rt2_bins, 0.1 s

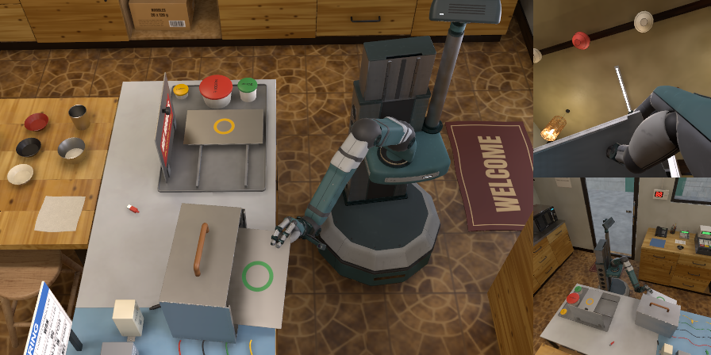R 549 -515 161, 74 -66 16, -21 1 98, 0, tips 14 34 123, 20 45 124, 3 49 125. Base. Camera 1502 -611 1775, -60 5 -80, 12 99 -3

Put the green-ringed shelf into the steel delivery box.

0 127 124 127 131 129 126 255 128 128 128 128 128 128 128 128 128 128 128 128
